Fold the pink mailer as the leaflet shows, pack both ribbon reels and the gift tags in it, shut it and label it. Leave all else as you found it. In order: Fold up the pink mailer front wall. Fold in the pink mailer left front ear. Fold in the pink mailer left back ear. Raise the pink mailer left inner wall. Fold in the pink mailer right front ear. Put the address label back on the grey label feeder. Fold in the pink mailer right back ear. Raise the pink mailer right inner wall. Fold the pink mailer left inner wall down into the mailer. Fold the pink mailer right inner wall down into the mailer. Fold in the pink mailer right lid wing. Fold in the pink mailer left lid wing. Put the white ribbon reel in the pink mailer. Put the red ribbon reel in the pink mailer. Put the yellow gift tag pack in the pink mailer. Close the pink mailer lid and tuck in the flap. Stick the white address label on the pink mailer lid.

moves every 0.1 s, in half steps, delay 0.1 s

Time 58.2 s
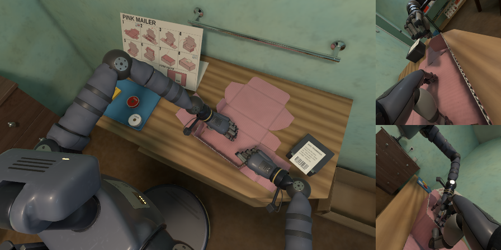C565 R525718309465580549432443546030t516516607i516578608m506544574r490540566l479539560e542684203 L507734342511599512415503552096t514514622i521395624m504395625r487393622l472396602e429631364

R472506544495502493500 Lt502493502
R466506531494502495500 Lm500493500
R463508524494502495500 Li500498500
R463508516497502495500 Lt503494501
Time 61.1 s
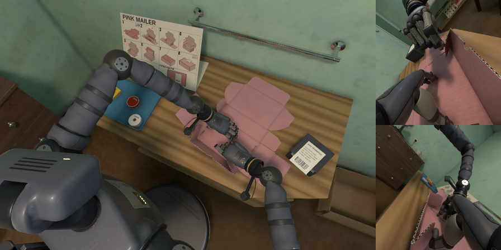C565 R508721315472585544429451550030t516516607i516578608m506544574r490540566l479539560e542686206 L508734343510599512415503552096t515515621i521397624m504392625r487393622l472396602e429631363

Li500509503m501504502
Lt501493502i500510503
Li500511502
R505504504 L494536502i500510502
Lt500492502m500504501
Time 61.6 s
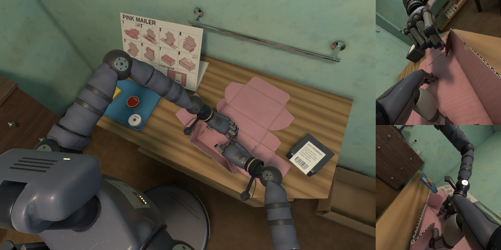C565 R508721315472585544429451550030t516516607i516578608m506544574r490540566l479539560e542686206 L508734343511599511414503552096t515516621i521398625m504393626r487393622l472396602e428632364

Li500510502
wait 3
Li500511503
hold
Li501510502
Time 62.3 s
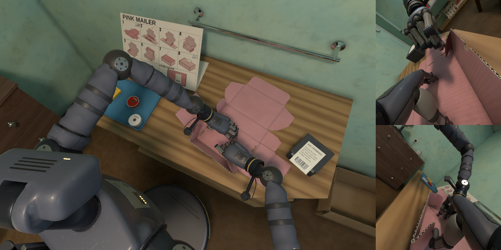C565 R509721315472585544429451550030t516516607i516578608m506544574r490540566l479539560e542685206 L508734342511599511414503552096t515516621i520399626m504393626r487393622l472396602e428632364

Li501509502
Li501508501m501504500
Li501508501
hold
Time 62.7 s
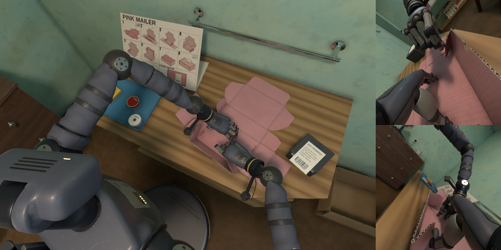C565 R509721315472585544429451550030t516516607i516578608m506544574r490540566l479539560e542685206 L508734342511599511414503552096t515516621i520399625m504394625r487393622l472396602e428632364

Li501510503
Li501512504
Li501511503
Li501509502m500502501
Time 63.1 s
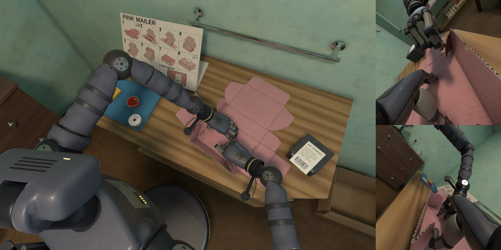C565 R509721315472585544429451550030t516516607i516578608m506544574r490540566l479539560e542686206 L508734342510599511414503551096t515516621i520400626m504395625r487393622l472396602e429631364

R507500503 Li501507501
R522492500t499500500e507484495 Li501505501m500501501
R539484497 Li502504500
R554484489 Li502502500
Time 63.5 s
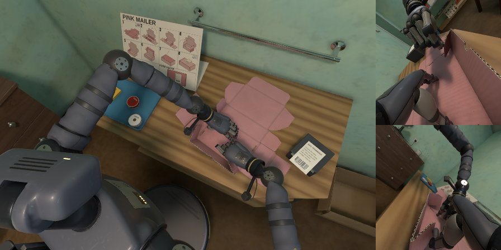C565 R511719314472585544429451550030t515516607i516578608m506544574r490540566l479539560e543683205 L508734342510599511414503552096t515516621i521401626m504395625r487393622l472396602e429631364

R561486482 Li502501500m500500501
R551488472t501500500 Li502500500
R544488462497502500500 Lt500492501i502499499
R561492458488510496500 Li501498499m500500501
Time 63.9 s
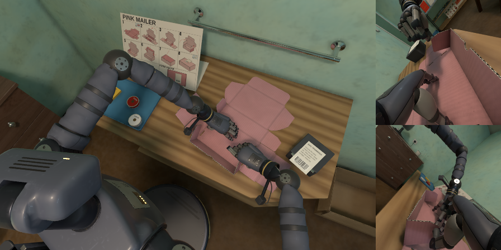C565 R522715308472585544429451550030t516516607i516578608m506544574r490540566l479539560e544679200 L508734343510599511414503551096t515515621i521400626m505395625r487393622l472396602e429631364

R586496459477518492500 Lt500492502i501497499m499500501
R604508467472520491500 Li501497499
R609520478472520491500e512472504 Lt500492502i501496499
R607532489473520492500
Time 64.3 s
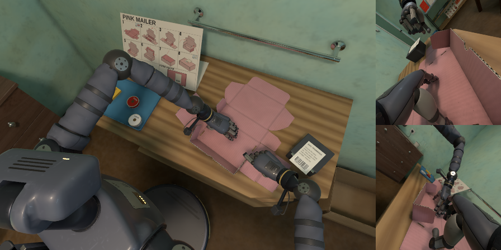C565 R540715299482593533433464565030t516516607i516578608m506544574r490540566l479539560e546671196 L508734342510599512414503551096t515515621i521399626m504394625r487393622l472396602e429631364

R605540497472520491500 Li502495498m500500501
R597554503472520491500
R587564505474520491500 L497534502i501496499
R555572505477516492500 L497522502
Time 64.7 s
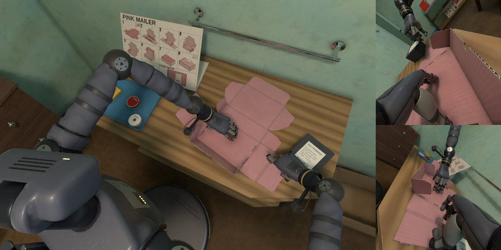C565 R561724297492598516443482580030t516516607i516578608m506544574r490540566l479539560e548673204 L507734343510599512414502551096t515514622i521397625m504393625r487393622l472396602e429631363

R526572506481514494500 L496506501
R517574503485510496500 L500492500i501498499m500502501
R512584504l500500501 L507482507i499501500
R504586509 L507490520t501502501
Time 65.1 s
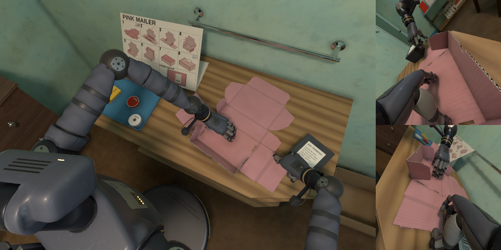C565 R565729298502599513448490585030t516516607i516578608m506544574r490540566l479539558e547674204 L505731342510599511415503552096t515507623i522392623m504394626r487393622l472396602e428629364

R515514507498500504500 L515518504500500503500t501504500m500500499 B500500500
Rl500501503 L519526499t500504499
R515512507l500501503
Rl500501503 Lt500501500
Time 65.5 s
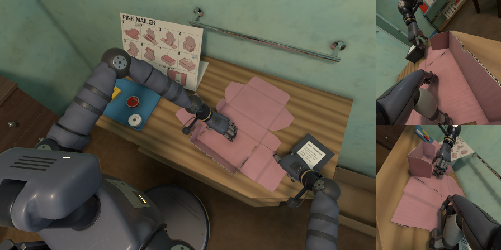C565 R566729299506598517447489584030t516516607i516578608m506544574r490540568l479539558e547673202 L507733343509599511415502552096t515511623i521394624m504394625r487393622l472396602e428630364

Rl500501503
R501514502r500500497
R500512500l500500503
Rr500500496
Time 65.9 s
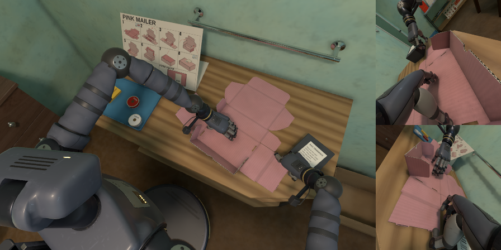C565 R567729299504599515448490585030t516516607i516578608m506544574r490540568l479539558e547673203 L507732342509599511415502552096t515512623i521394624m504394625r487393622l472396602e428629364

R499510498l501500504
R499508498r500500496
R497508500r500500495
R497508500
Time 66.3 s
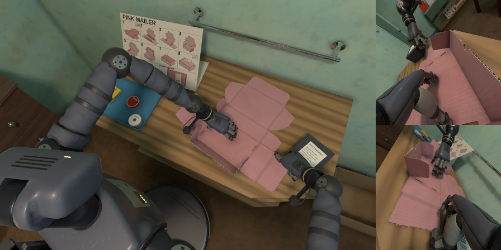C565 R566728299504599514448490585030t516516607i516578608m506544574r490541568l479539559e547673203 L507732343509599511415502552096t515512623i521394624m504394625r487393622l472396602e428630363

R497506500
R497506500
R497504500
R491496494 L500506500
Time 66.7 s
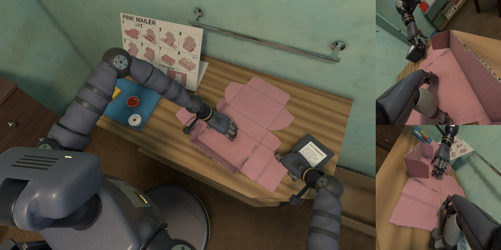C565 R566728299503599513448490585030t516516607i516578608m506544574r490541566l479538560e547673203 L507733343509599511415502552096t515512623i521394624m504394625r487393622l472396602e428630363

R483484483r501499496 L500512500
R466492462496498505500r501498497 L500512500
R453510440493500507500l501501501 Lm500499500
R458538444491500511500r500499499
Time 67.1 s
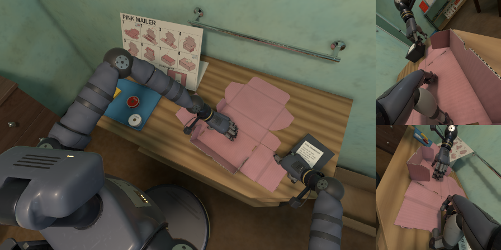C565 R562726293501599511448491585030t516516607i516578608m506544574r491540564l479539562e546669196 L507733343509599511415502552096t515513623i521394624m503394625r487393622l472396602e429630363

R474558467491500511500r500499500l501500500 Lt500499500
R488558489493500507500r499500501l500500499e499514508
R493546500r499500502l500500498
R495526506 Lt500498501
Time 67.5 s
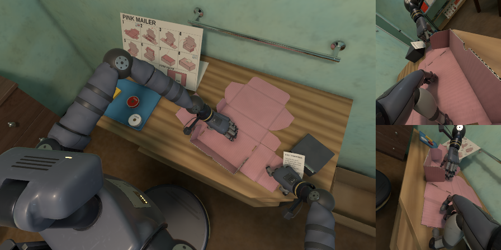C565 R556737287495600505449493586030t516516607i516578608m506544574r490539564l479539561e545671195 L507734343509599511415502552096t515513622i521394624m504394625r487393622l472396602e428630364

R491514509
R480514514r500501501 L492506506m501499501
R468512520 L479506515
R458512524500500503500 L470506523498502501500t501498501
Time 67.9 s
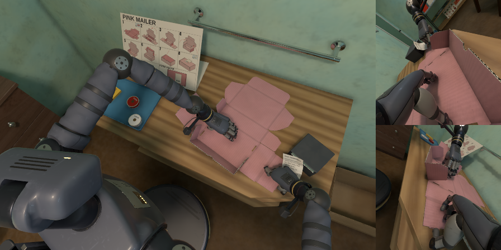C565 R555738288496600505449493586030t515516607i516578608m506544574r490540565l479539560e545672196 L507733343509599511415502552096t514513623i521394624m504393625r487393622l472396602e428630364

R455512526 L467508526m500501500
R457512525501502502500 L467508523498502501500t502498500
R458512524t503501500 L467506523498502501500m500502500
R457512523 L467506523t503498501
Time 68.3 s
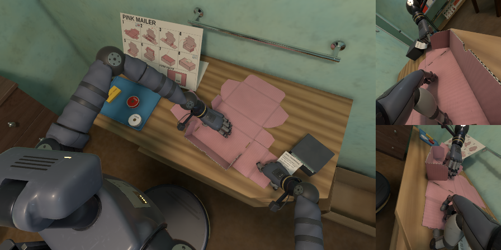C565 R547738293496600505450494586030t514516607i516578608m506544574r490540566l479539560e545673197 L500734348510599511415502553096t513513622i521394624m504392625r487393622l472396602e419631369

R457512523 L467506523500502500500t503498501
R460512523500502503500 L467506523t503498501m500501500
R458510524t503500500 L467506523498502501500t503498501
R458510524 L467506523
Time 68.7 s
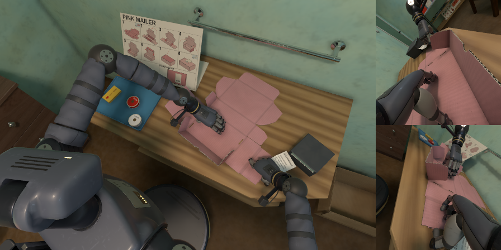C565 R540738297496600505451494587029t515516607i516578607m506544574r490540566l479539560e545675200 L493734353510599511416502554096t514513623i521394624m504393625r487393622l472396602e411632372

R459510521502502503500t504500500 L467506523498502501500t503497501
R470500513 L475506517
R491484501
R505478497 L497506502
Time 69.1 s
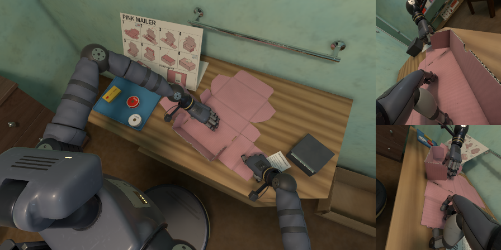C565 R534737300495600505452493587030t518516607i516578608m506544574r490540566l479539560e545676201 L487734357510599511417502555096t515512623i521394624m504393625r487393622l472396602e406633374

R505484497500500500500t499500500 Lm500501501
Rt498500500 Lt503497501
hold
Rt498500500 Lt502496501
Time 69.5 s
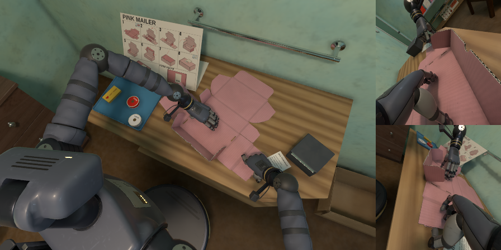C565 R534734300495600505452493587029t517516607i516578608m506544574r490540566l479539560e546675200 L487733357510599511417502555096t516512623i521394624m504393625r487393622l472396602e406633374

Rt499500500
hold
R499498498e503490498 Lm500502501
R498498497 Lm499502500
Lt502496500
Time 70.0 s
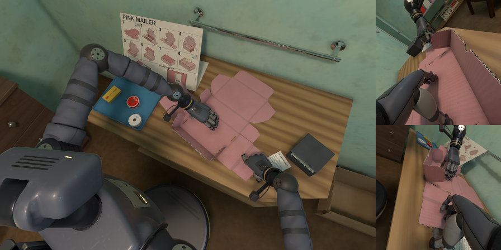C565 R534734300495600505452493587029t516516607i516578608m506544574r490540566l479539560e546674200 L487733357510599511417502555096t516512623i521394624m504393625r487393622l472396602e406633374

R499500498
hold
Lt502495501m500502500
hold
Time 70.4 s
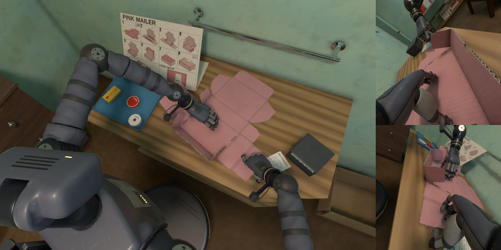C565 R534734299495600505452493587029t516516607i516578608m506544574r490540566l479539560e546673199 L487733357509599511417502555096t516511622i521394624m503393625r487393622l472396602e406633374

hold
Lm501502501
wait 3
Lt501496502
Lt500496501
hold
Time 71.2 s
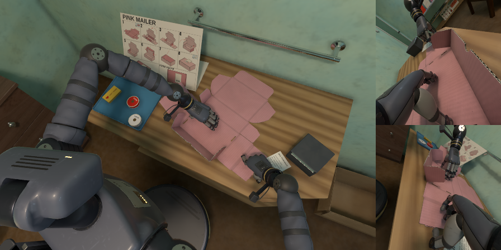C565 R534734299495600505452493587029t516516607i516578608m506544574r490540566l479539560e546673199 L487733357509599511417502555096t516511623i521394624m504394625r487393622l472396602e406633374

hold
Lm501501500
L499508498
Lt500496501m501501500
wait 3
Lm500500501
hold
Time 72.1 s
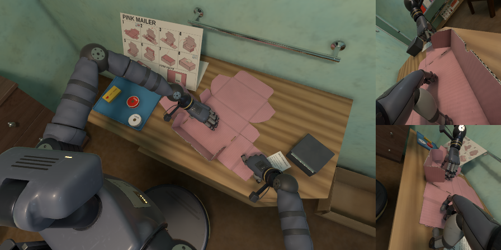C565 R534734299495600505452493587029t516516607i516578608m506544574r490540566l479539560e546673199 L487733357509599511416502555096t516511623i521394624m504394625r487393622l472396602e406632374

hold
hold
Lt500496501
hold
Lm501499500
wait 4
Lm501499500
Lm501499499
hold
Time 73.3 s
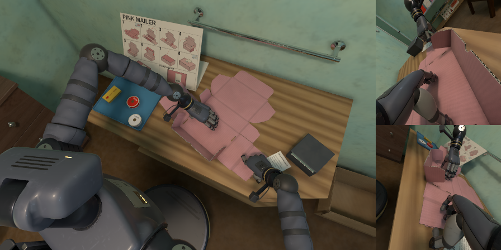C565 R534734299495600505452493587029t516516607i516578608m506544574r490540566l479539560e546673199 L487733357510599511416502555096t515511623i521394624m504394626r487393622l472396602e406633374

Lm501499499
hold
hold
hold
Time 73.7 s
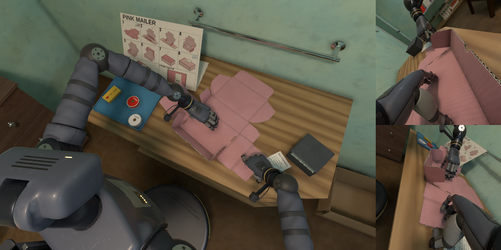C565 R534734299495600505452493587029t516516607i516578608m506544574r490540566l479539560e546673199 L487733357509599511416501555096t515511623i521394624m505393624r487393622l472396602e407632374

Lm500500501
hold
Lm499500501
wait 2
Lm499501500
hold
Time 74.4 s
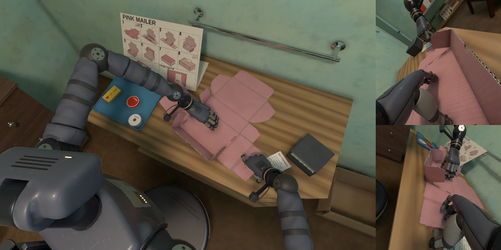C565 R534734299495600505452493587029t516516607i516578608m506544574r490540566l479539560e546673199 L487733357509599511417502555096t515511623i521394624m504393625r487393622l472396602e406633374

hold
Lt501497501
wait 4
Lm500500501
hold
hold
Lt501497500
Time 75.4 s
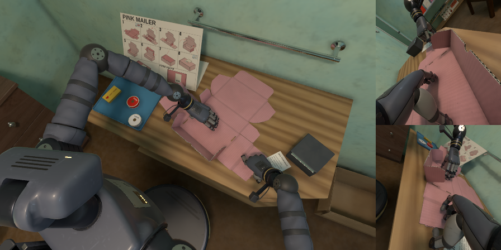C565 R534734299495600505452493587029t516516607i516578608m506544574r490540566l479539560e546673199 L487733357510599511417502555096t515511623i521394624m504394626r487393622l472396602e406633374

hold
hold
Lt501496501
hold
Lm499501500
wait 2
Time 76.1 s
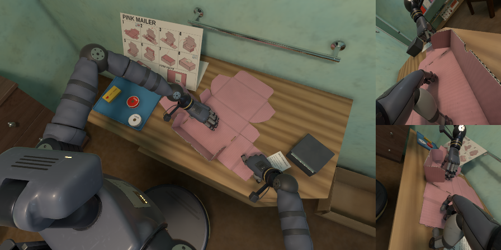C565 R534734299495600505452493587029t516516607i516578608m506544574r490540566l479539560e546673199 L487733357509599511417502555096t515511622i521394624m504393625r487393622l472396602e406633374

hold
Lt502496501
hold
Lm500501500
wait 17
Lm499502501
hold
hold
Lt502496501
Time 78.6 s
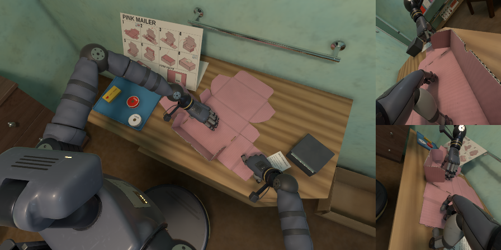C565 R534734299495600505452493587029t516516607i516578608m506544574r490540566l479539560e546673199 L487733357510599511417502555096t515511622i521394624m504394625r487393622l472396602e406633374

hold
hold
Lm499502500
hold
hold
Lm500501500
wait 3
Lm500501501
hold
Lm501501501
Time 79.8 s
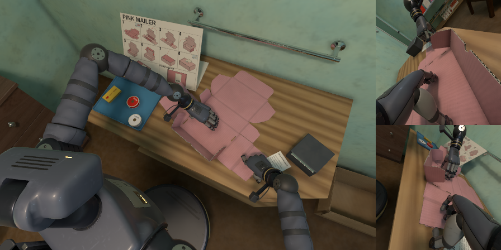C565 R534734299495600505452493587029t516516607i516578608m506544574r490540566l479539560e546673199 L487733357509599511417502555096t515511622i521394624m504394625r487393622l472396602e406633374

hold
hold
Lm500501500
hold
hold
hold
Lt501496501
hold
hold
hold
hold
hold
Lm501500500
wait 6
Lm500500501
hold
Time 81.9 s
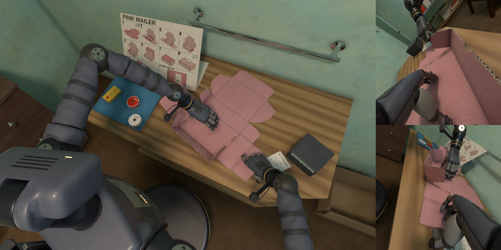C565 R534734299495600505452493587029t516516607i516578608m506544574r490540566l479539560e546673199 L487733357509599511416502555096t516511623i521394624m504394625r487393622l472396602e406632374

hold
Lt500496501
hold
hold
Lm500500499
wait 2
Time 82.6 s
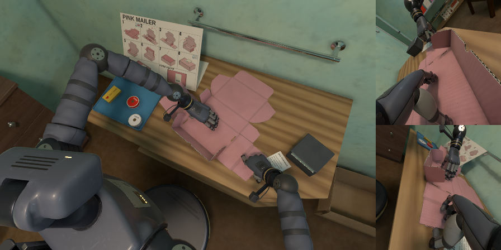C565 R534734299495600505452493587029t516516607i516578608m506544574r490540566l479539560e546673199 L487733357509599511416502555096t515511623i521394624m504394625r487393622l472396602e406633374

hold
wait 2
Lm500500501
hold
hold
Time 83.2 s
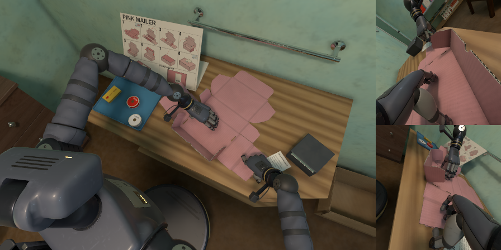C565 R534734299495600505452493587029t516516607i516578608m506544574r490540566l479539560e546673199 L487733357509599511416502555096t515511623i521394624m504394625r487393622l472396602e406632374

hold
hold
hold
R508498504500522500500
R516494509502544499500 Lt501496501
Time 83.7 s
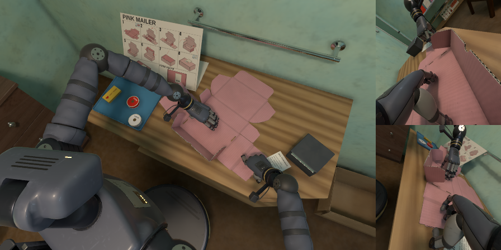C565 R535734299495600505457493590029t516516607i516578608m506544574r490540566l479539560e546673199 L487733357509599511417502555096t515511623i521394624m504394625r487393622l472396602e406633374

R519490509502554499500
R519492509502554499500
R519496509502554499500
R520500508502554499500
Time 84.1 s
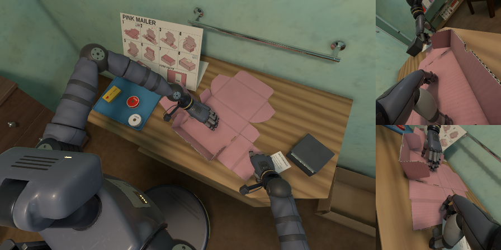C565 R539732301499600508495492600029t516516607i516578608m506544574r490540566l479539560e545672195 L487733357509599511417502555096t515511623i521394624m504394625r487393622l472396602e406633374

R520502508503554498500
R520504508503554498500
R519504506502556499500
R518506505502556499500
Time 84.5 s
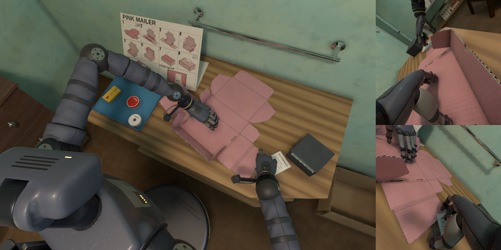C565 R543733302503600509534491594029t516516607i516578608m506544574r490540566l479539560e543677196 L487733357509599511417502555096t515511623i521394624m504394625r487393622l472396602e406633374

R518506505503556498500
R517506503503554498500
R517506500502554499500
R513508498500550500500
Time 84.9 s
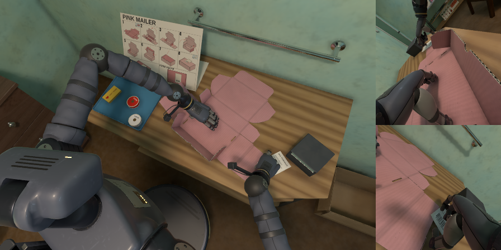C565 R547734303508599509568488573029t516516607i516578608m506544574r490540566l479539560e540686200 L487733357509599511417502555096t515511623i521394624m504394625r487393622l472396602e406633374

R509506499499532498500
R503502500499512498500
Lm500500499
hold
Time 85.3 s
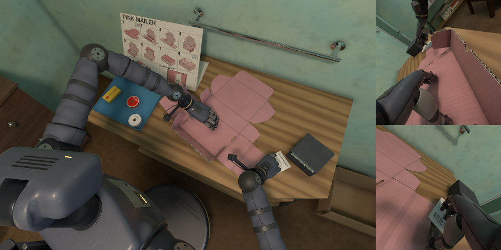C565 R548734302509599508577488562029t516516607i516578608m506544574r490540566l479539560e539690203 L487733357509599511417502555096t515511623i521394624m504394625r487393622l472396602e406633374

hold
hold
Lm500500501
R500502503
Lt502497501
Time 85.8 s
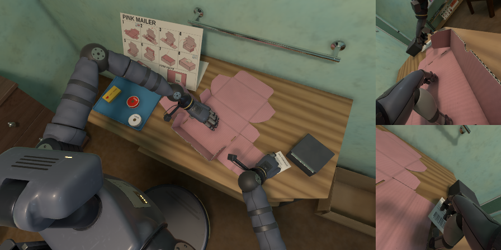C565 R548734303509599508577488562029t516516607i516578608m506544574r490540566l479539560e539690203 L487733357509599511417501555096t515511623i521394624m504394625r487393622l472396602e406632374

hold
hold
Lt502497500
hold
Lt502496501
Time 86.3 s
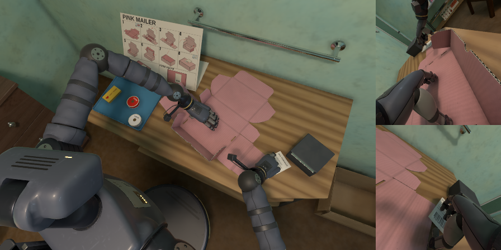C565 R547734303509599508577488562029t516516607i516578608m506544574r490540566l479539560e539690203 L487733357509599511417502555096t515511622i521394624m504394625r487393622l472396602e406633374

hold
hold
hold
hold
Lt503496501
hold
hold
hold
hold
Lm500499500
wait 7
Lm499499501
hold
Lm499500500
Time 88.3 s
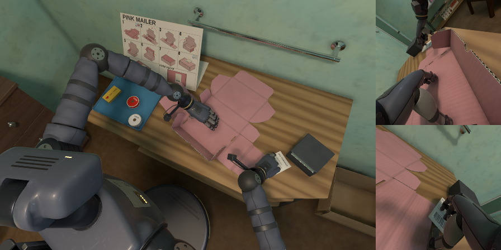C565 R547734303509599508577488563029t516516607i516578608m506544574r490540566l479539560e539690203 L487733357510599511417502555096t516511623i521394624m504394626r487393622l472396602e406633374

hold
hold
hold
hold
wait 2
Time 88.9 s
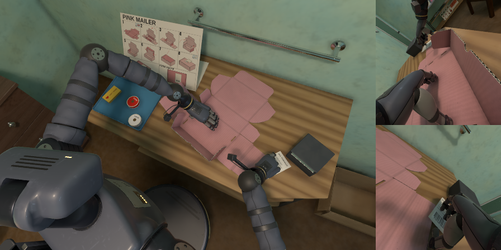C565 R547734303509599508577488562029t516516607i516578608m506544574r490540566l479539560e539690203 L487733357509599511417502555096t516511622i521394624m504393625r487393622l472396602e406633374

hold
hold
hold
hold
hold
hold
Lm501500500
hold
hold
hold
hold
Lm500501500
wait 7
Lm500501501
hold
hold
hold
